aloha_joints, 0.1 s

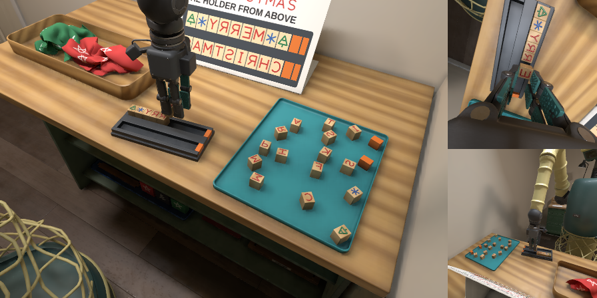R joints 143 -8 12 121 -3 -21 72, 608 -78 83, 0 0 -100, 81 59 0, 23. Torso joints 613. Base. Camera 395 -594 523, 38 57 -73, 84 -54 1
[2.491, -0.144, 0.218, 2.107, -0.056, -0.373, 1.250, 0.20, 0.613, 0.000, 0.000, 0.000]

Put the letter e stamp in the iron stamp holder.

[2.483, -0.147, 0.218, 2.107, -0.058, -0.365, 1.255, 0.15, 0.613, 0.000, 0.000, 0.000]
